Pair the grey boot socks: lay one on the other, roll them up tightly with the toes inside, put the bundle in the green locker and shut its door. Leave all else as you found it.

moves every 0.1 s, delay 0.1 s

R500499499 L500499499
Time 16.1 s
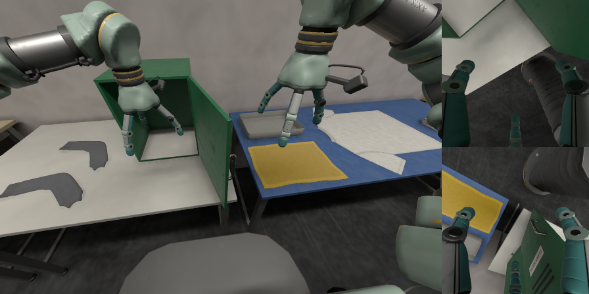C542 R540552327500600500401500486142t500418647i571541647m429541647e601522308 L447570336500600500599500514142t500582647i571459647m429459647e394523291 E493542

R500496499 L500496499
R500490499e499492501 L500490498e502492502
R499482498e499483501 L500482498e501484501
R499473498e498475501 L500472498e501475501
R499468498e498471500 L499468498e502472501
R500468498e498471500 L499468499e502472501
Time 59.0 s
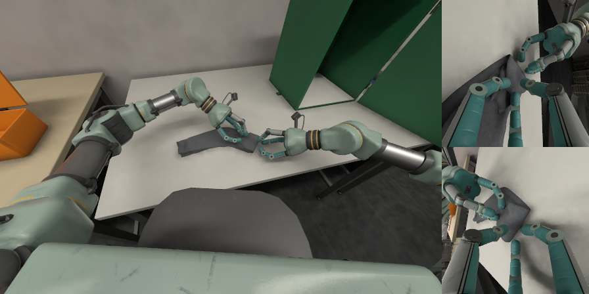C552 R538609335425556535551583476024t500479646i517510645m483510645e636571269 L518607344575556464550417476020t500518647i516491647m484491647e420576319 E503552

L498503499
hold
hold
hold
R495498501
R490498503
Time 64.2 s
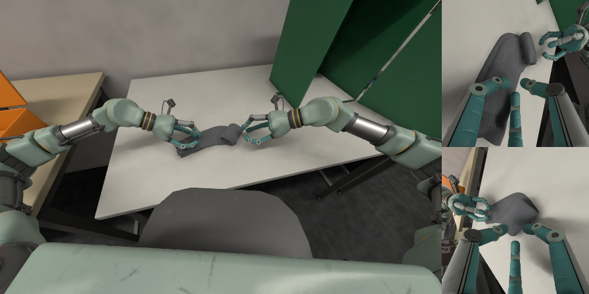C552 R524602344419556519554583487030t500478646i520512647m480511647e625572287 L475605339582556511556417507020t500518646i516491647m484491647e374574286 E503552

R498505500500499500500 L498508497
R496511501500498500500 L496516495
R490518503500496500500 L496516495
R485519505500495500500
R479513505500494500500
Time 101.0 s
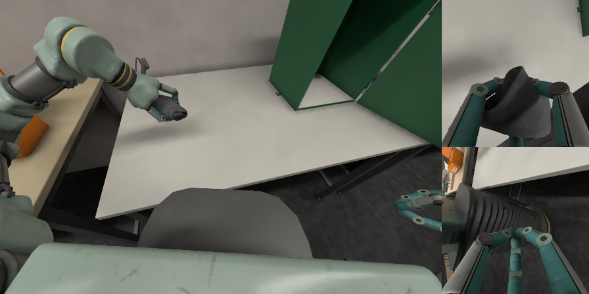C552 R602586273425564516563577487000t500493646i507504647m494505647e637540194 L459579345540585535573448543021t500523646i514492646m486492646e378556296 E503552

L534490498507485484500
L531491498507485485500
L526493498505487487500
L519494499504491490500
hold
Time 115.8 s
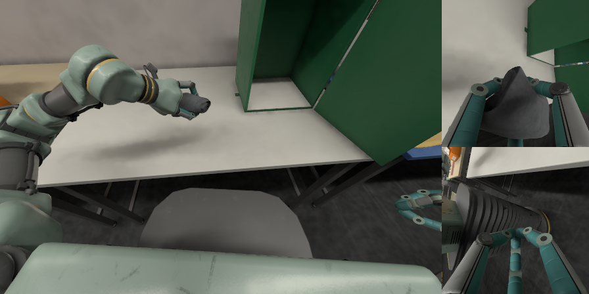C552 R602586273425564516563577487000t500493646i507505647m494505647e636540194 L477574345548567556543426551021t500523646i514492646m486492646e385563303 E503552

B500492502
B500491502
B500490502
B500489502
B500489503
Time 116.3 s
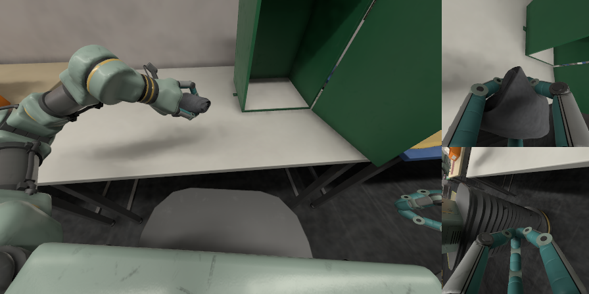C552 R602586273425564516563577487000t500493646i507505647m494505647e636540194 L477574345548567556543426551021t500523646i514492646m486492646e385563303 E503552

B500490503
B500490503
B500490502
B500490502
B500491502
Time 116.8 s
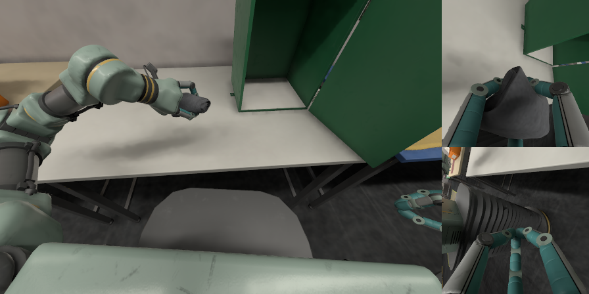C552 R601586273425564516563577487000t500493646i507505647m494505647e637540194 L477574345548567556543426551021t500523646i514492646m486492646e385563303 E503552

B500492502
B500494502
B499495501
B499496501
B500497501
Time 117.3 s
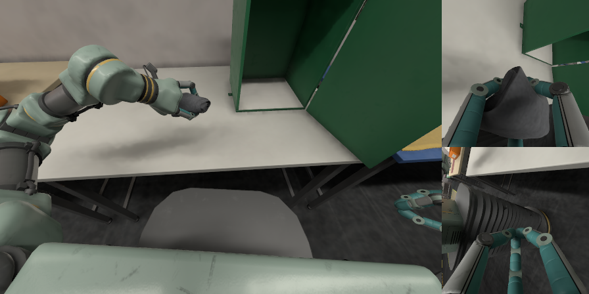C552 R601586273425564516563577487000t500493646i507505647m494505647e636540194 L476574345548567556543426551021t500523646i514492646m486492646e385563303 E503552

hold
hold
B500499500
B500497500
B500495501
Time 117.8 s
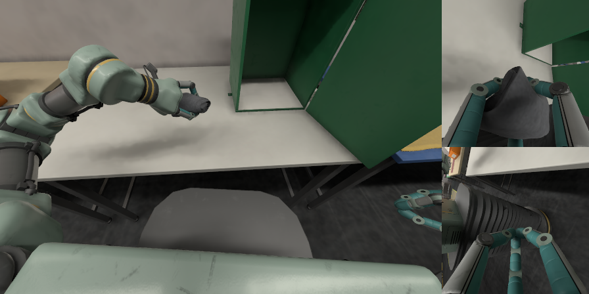C552 R602586273425564516563577487000t500493646i507505647m494505647e637540194 L477574345548567556543426551021t500523646i514492646m486492646e385563303 E503552

B500494501
B500493502
B500492502
B500491502
B500491502
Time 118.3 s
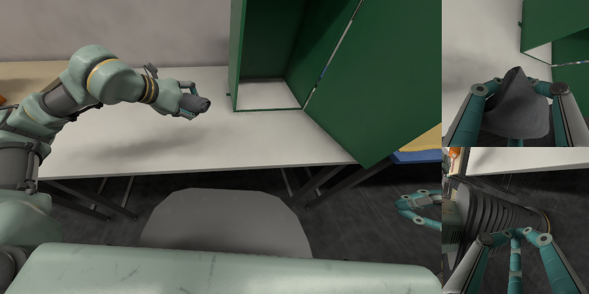C552 R602586273425564516563577487000t500493646i507505647m494505647e636540194 L477574345548567556543426551021t500523646i514492646m486492646e385563303 E503552

B500490503
B499490503
B499489502
B500489502
B500490503
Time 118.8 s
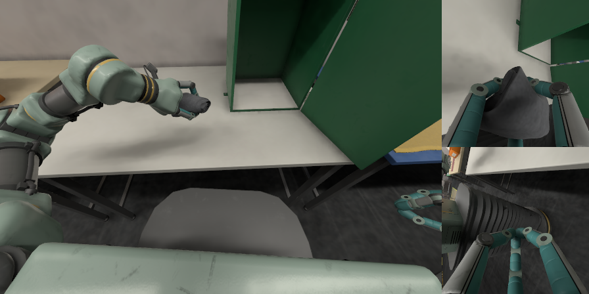C552 R602586273425564516563577487000t500493646i507505647m494505647e636540194 L477574345548567556543426551021t500523646i514492646m486492646e385563303 E503552

B500491503
B500491502
B500492501
B500493501
B500494502
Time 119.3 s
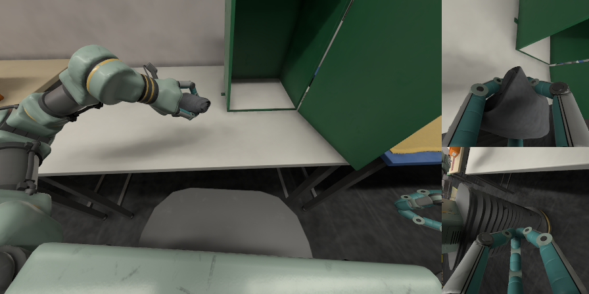C552 R601586273425564516563577487000t500493646i507505647m494505647e636540194 L476574345548567556543426551021t500523646i514492646m486492646e384563303 E503552

B500495502
hold
B500499500
hold
B500498500
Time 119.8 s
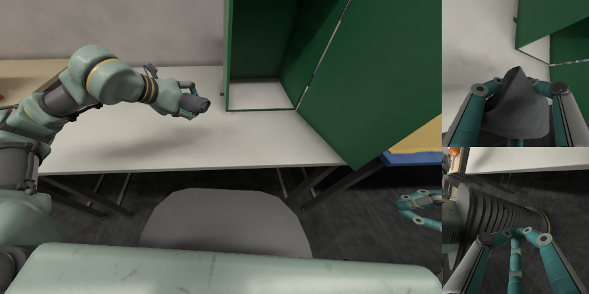C552 R601586273425564516563577487000t500493646i507505647m494505647e637540194 L476574345548567556543426551021t500523646i514492646m486492646e385563303 E503552

B500497501
B500496501
B500495501
B500493501
B500492502
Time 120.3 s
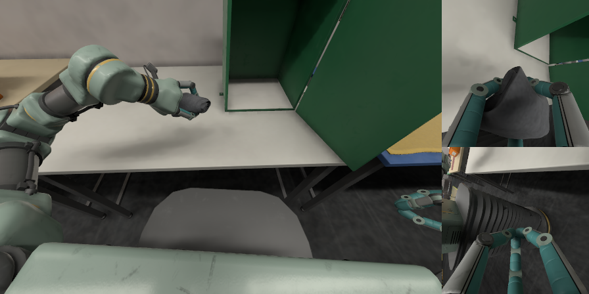C552 R602586273425564516563577487000t500493646i507505647m494505647e637540194 L477574345548567556543426551021t500523646i514492646m486492646e385563303 E503552

B500492502
B500491502
B500490502
B499490503
B499490503
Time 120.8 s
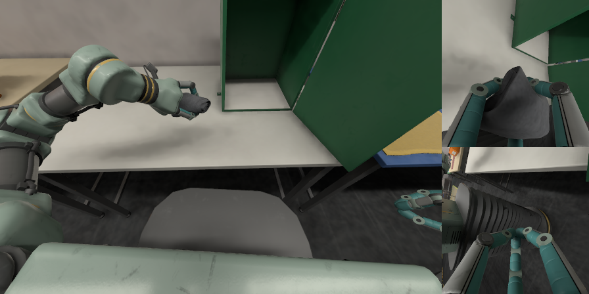C552 R602586273425564516563577487000t500493646i507505647m494505647e636540194 L477574345548567556543426551021t500523646i514492646m486492646e385563303 E503552

B500490503
B500490502
B500490502
B500490502
B500491502
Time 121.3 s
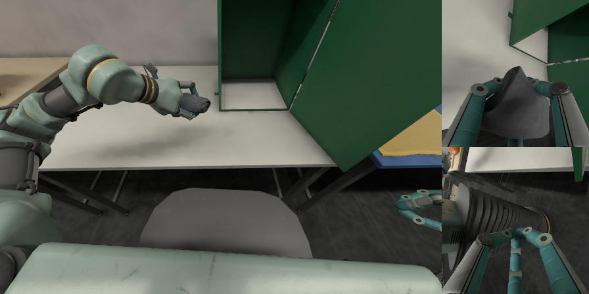C552 R602586273425564516563577487000t500493646i507505647m494505647e636540194 L477574345548567556543426551021t500523646i514492646m486492646e385563303 E503552

B500492502
B500493502
B500494502
B500496501
B500497501
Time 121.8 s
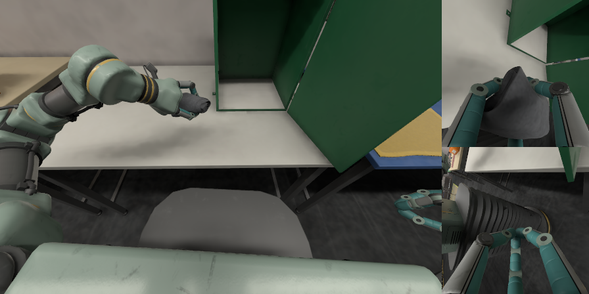C552 R601586273425564516563577487000t500493646i507505647m494505647e636540194 L476574345548567556543426551021t500523646i514492646m486492646e385563303 E503552

hold
hold
B500499500
B500497500
B500495501
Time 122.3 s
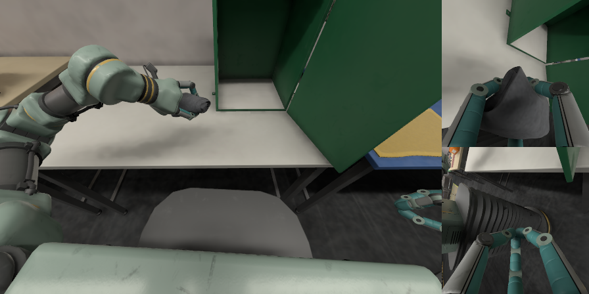C552 R602586273425564516563577487000t500493646i507505647m494505647e637540194 L477574345548567556543426551021t500523646i514492646m486492646e385563303 E503552

B500493502
B500492502
B500491502
B499489502
B499488503
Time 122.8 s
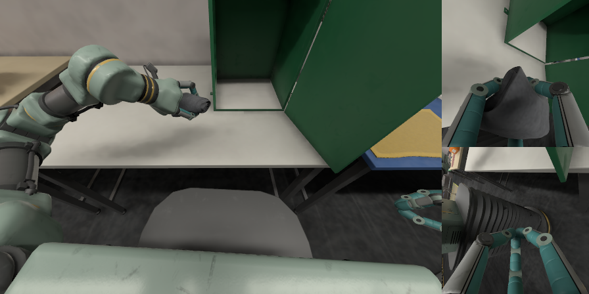C552 R602586273425564516563577487000t500493646i507505647m494505647e636540194 L477574345548567556543426551021t500523646i514492646m486492646e385563303 E503552

B500487503
B500486504
B500484504
B500484504
B500484504
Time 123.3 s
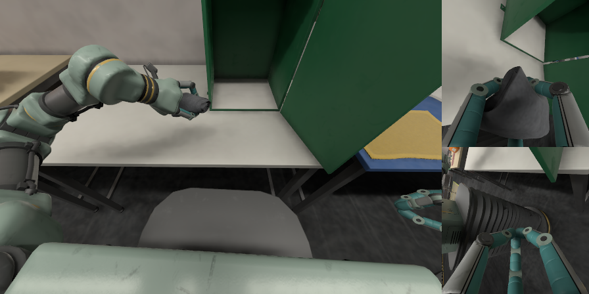C552 R602586273425564516563577487000t500493646i507505647m494505647e636540194 L477574345548567556543426551021t500523646i514492646m486492646e384563303 E503552

B500483504
B500482504
B500483504
B499483504
Rm504497497 B499483504
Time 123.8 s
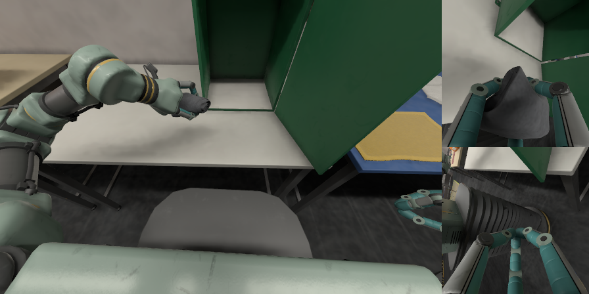C552 R601587273425564516563577487000t500493646i507505647m494505647e636540194 L477574345548567556543426551021t500523646i514492646m486492646e384563303 E503552

B500483504
B500484504
Ri496498498 B500485504
B500486503
B500487503
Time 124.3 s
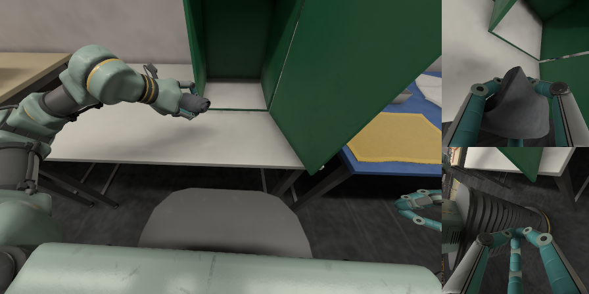C552 R601586273425564516563577487000t500493646i507505647m493505647e636540194 L476574345548567556543426551021t500523646i514492646m486492646e384563303 E503552

B500488503
B500489503
B500490502
B499492502
B499493501
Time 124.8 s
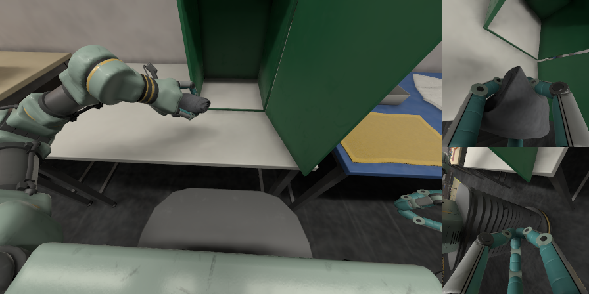C552 R601586273425564516563577487000t500493646i507505647m493505647e636540194 L476574345548567556543426551021t500523646i514492646m486492646e384563303 E503552

B500495501
B500497501
hold
hold
hold
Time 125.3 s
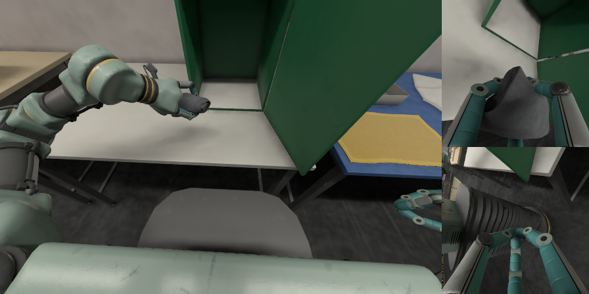C552 R601586273425564516563577487000t500493646i507505647m493505647e637540194 L476574345548567556543426551021t500523646i514492646m486492646e385563303 E503552

hold
hold
hold
Rm505497498
hold
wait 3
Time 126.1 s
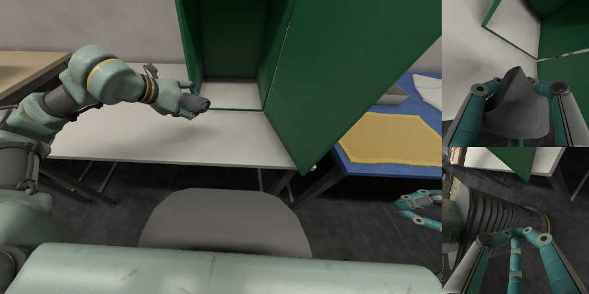C552 R602586273425564516563577487000t500493646i506504647m493504647e637540194 L477574345548567556543426551021t500523646i514492646m486492646e385563303 E503552

hold
hold
hold
hold
hold
hold
hold
hold
hold
hold
hold
hold
Ri495497497
hold
hold
hold
hold
hold
hold
hold
hold
hold
hold
Rm505497497
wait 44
Rm504497497
hold
hold
Ri496498498
L499499500
L503500507500499500500
L508502516499497501500
L516504531498495501500
L523505543497493502500
L527507551497492502500
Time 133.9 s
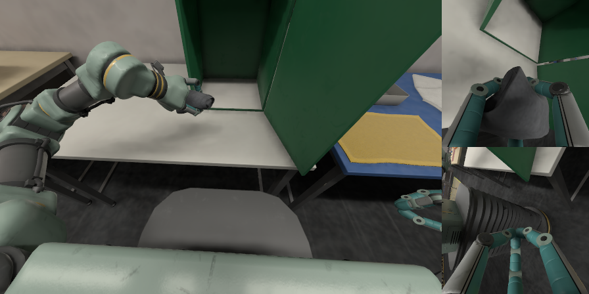C552 R602586273425564516563577487000t500493646i507505647m493504647e637540194 L480576353545568557542427554021t500523646i514492646m486492646e389563306 E503552

L528506554497492503500
L528508554497492503500
L528509553497492502500
L528512551498493502500
L528515548499495501500
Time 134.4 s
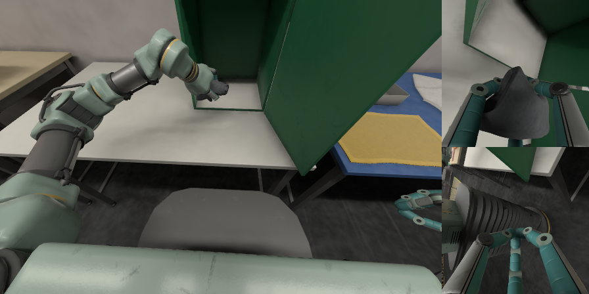C552 R601586273425564516563577487000t500493646i507505647m493504647e637540194 L492580376536573558538432563021t500523646i514492646m486492646e407562318 E503552

L527520545500497501500e541502513
L526523542e540503511
L525524540501499500500
L525525537
L523526534
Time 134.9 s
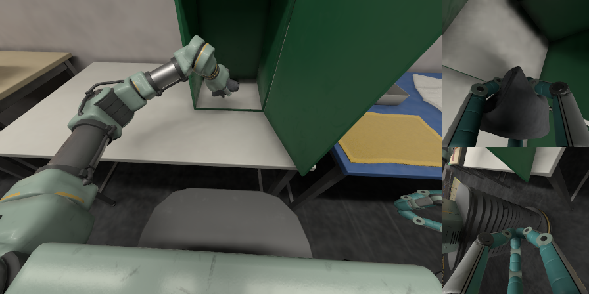C552 R601587273425564516563577487000t500493646i507505647m493504647e636540193 L503590396533575558537433565021t500523646i514492646m486492646e425563324 E503552

L520528531
L517527529
L515527526
L514522524
L512517523
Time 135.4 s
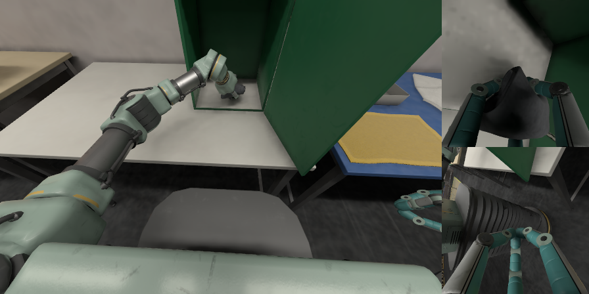C552 R601587272425564516563577487000t500493646i507505647m493504647e636540193 L512602410533575558536433565021t500523646i514492646m486492646e442568325 E503552

L510510519
L508507514
L505502508
hold
hold
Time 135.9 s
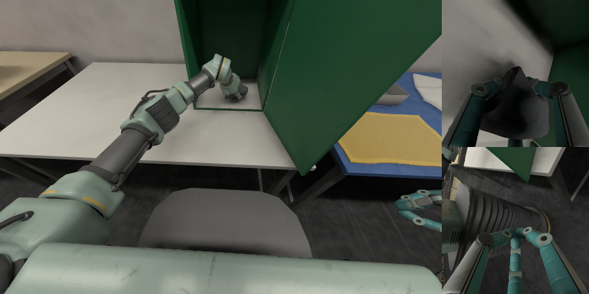C552 R601587272425564516563577487000t500493646i507505647m493504647e636540193 L516607417533574558536433565021t500523646i514492646m486492646e455568325 E503552

hold
hold
L499499498
hold
Rm505497498
L498498498
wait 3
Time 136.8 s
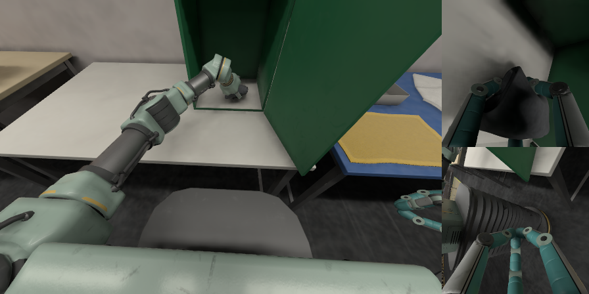C552 R601587272425564516563577487000t500493646i507505647m493505647e636540193 L516607417533574559536433565021t500523646i514492646m486492646e456568325 E503552

hold
L499498498
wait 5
L500498499t500502501i501499501m498499501
L500497500t500515503i514492503m485491503
Lt500531502i532481502m468482502
L499496500t500536499i538478499m463479499
Lt500526498m472484498
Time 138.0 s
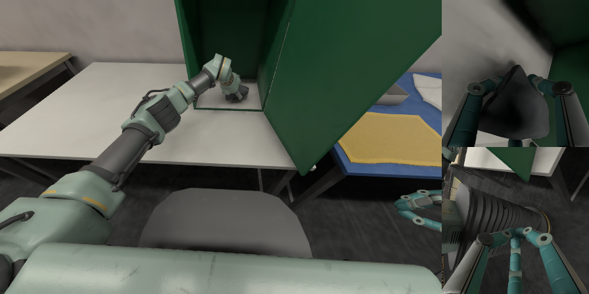C552 R601587272425564516563577487000t500493646i507505647m493504647e636540193 L516606417533574559536433565049t500537649i526485649m473484649e456567325 E503552

L499499499i520487497m479487497
L500501499i514490497m486489497
L500501500i511492498m488490497
Li508493498m491491497
L498502500i506494499
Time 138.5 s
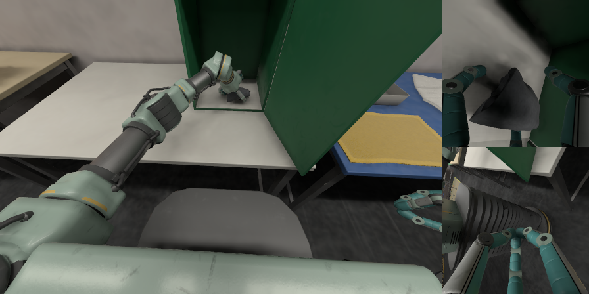C552 R601587273425564516563577487000t500493646i507505647m493504647e636540194 L517605418533574559536433564112t500563647i557469646m444470646e457566325 E503552

L499502500i503495499m496493499
Lm498494500
L499502499i501496500m500495501
L499502499i500497500m501496501
L499501500i499497501m502496501
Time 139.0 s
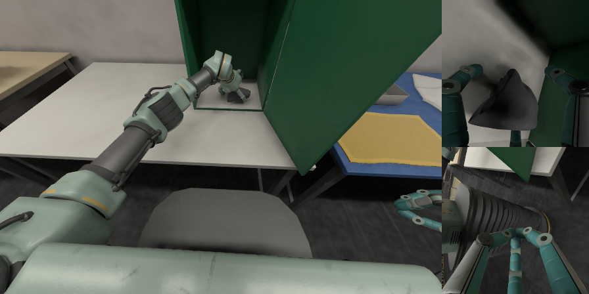C552 R601587273425564516563577487000t500493646i507505647m493504647e636540194 L517604419533574559536433565118t500563647i560466645m440466645e459565325 E503552

Li498498501m503497501
L500501500i497499501m504498501
L500501500i496500501m505499501
L500501501i495501501m505500501
Li495501500m505501500
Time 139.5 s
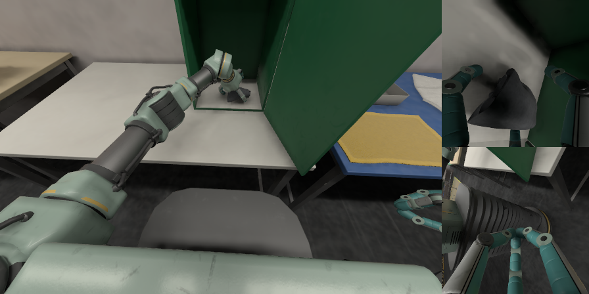C552 R601587273425564516563577487000t500493646i507505647m493504647e636540194 L517604419533574558536433565117t500563647i558465646m441465646e460564325 E503552

L499500500i496501500m505501500
L498498499i497501500
L496493496i498501500m503501500
L494487491i499501501
L491478485i501501500m500502500
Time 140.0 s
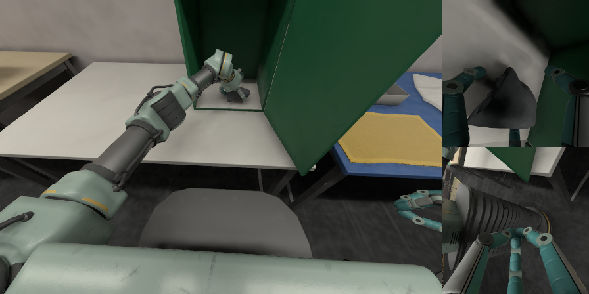C552 R601587273425564516563577487000t500493646i507505647m493504647e636540193 L517604419533574558536433565110t500563647i554467646m446466646e460564325 E503552

L488471479m498501500
L485467475
Ri495497497 L483466473i501500500
L480469469
L476472464
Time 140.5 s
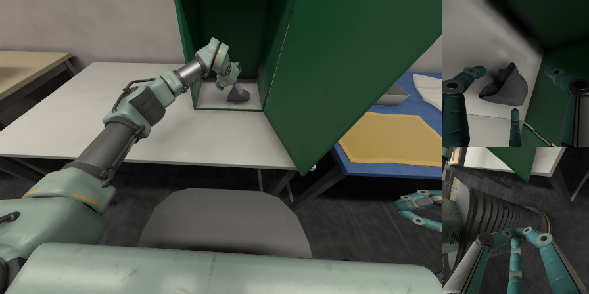C552 R601586272425564516563577487000t500493646i507505647m493504647e636540193 L512592411533574559536433564110t500563647i554468647m445468646e445562326 E503552

L470480456
L465486451e448502492
L462492448
L462494447
L462495447
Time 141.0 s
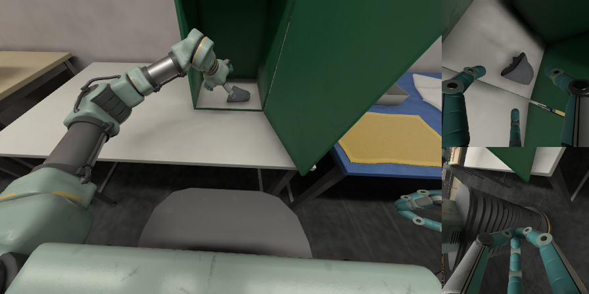C552 R601586273425564516563577487000t500493646i507504647m493504647e636540193 L500584392533574559536432564111t500563647i555468647m445468646e423560323 E503552

L462495447
L461496447
R498499501 L460496448499501500500
R496500509500500499500 L459496449499503500500
R492501521 L457497451500505499500
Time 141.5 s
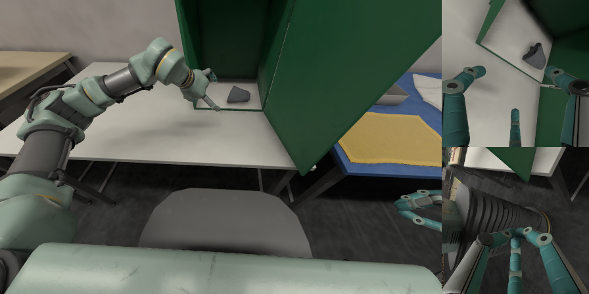C552 R601587273425564516563577487000t500493646i507504647m493504647e637540195 L483582367533574559536432564111t500563647i555468647m445468646e397560312 E503552

R488504536500499498500 L455498453501508499500
R484505549499499497500 L453499454501511498500
R482506556499499496500 L451499456501513498500
R481507559499499496500 L450499456501513498500
R481507559500499497500 L450499456502514498500
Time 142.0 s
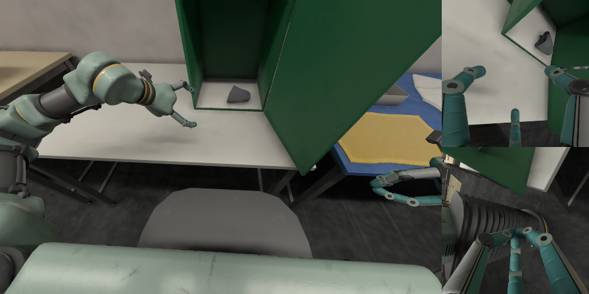C552 R596589289427566514565575487000t500493646i507504647m493504647e643544210 L466582349541572556542431558111t500563647i555468647m445468646e378562296 E503552

R480507559500499497500 L451499456502514498500
R481506559500499496500t500503498 L451499457502514498500
R481506559500499496500 L451499457502514498500
R481506559500499496500 L451499457502514498500
R481507557500499497500 L452499458501513498500
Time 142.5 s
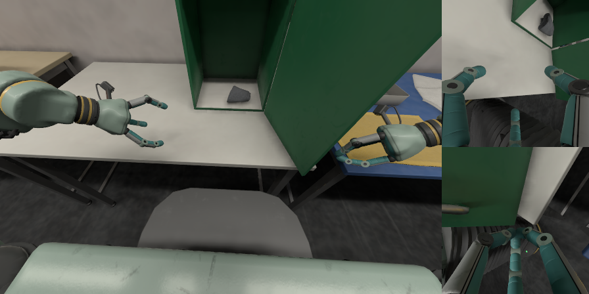C552 R588592315430570512569571488000t500493646i507504647m493504647e646554239 L445582330554569548552428546111t500563647i555468647m445468646e358558261 E503552

R484506548500499497500e488512554 L459498464501511498500
R488504537 L469498472501508498500
R493502522500500498500 L482498483501505499500
hold
hold
